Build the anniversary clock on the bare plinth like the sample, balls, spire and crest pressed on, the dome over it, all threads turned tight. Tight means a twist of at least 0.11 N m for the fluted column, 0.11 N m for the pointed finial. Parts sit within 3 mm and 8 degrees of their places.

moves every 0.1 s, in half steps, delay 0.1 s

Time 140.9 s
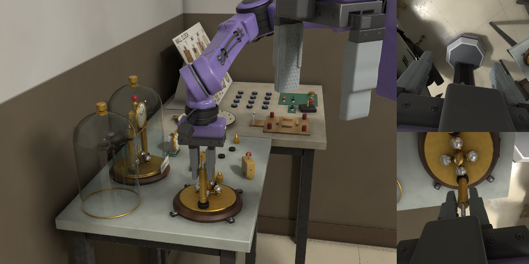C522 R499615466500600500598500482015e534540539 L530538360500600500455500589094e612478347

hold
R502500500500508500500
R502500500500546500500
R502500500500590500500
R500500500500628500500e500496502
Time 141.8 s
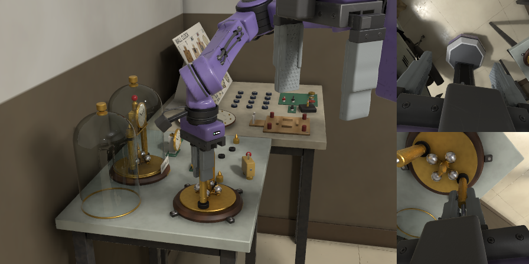C522 R499615466501600500553500415015e534539539 L530538360500600500455500589094e612478347

R500500500500656500500
R500500500500656500500e500498500
R500500500500656500500
R500500500500656500500
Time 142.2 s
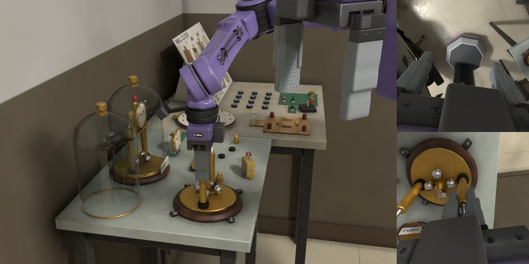C522 R499615466500600500475500403015e534538539 L530538360500600500455500589094e612478347

R500500500500656500500
R500500500500656500500e500500500
R500500500500656500500
R500500500500656500500
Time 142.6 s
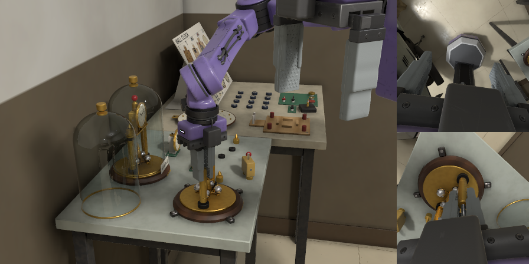C522 R499615466500600500412500452015e534537539 L530538360500600500455500589094e612478347

R500500502500656500500
R500498502500656500500
R500498502500656500500e500496500
R502498502500656500500
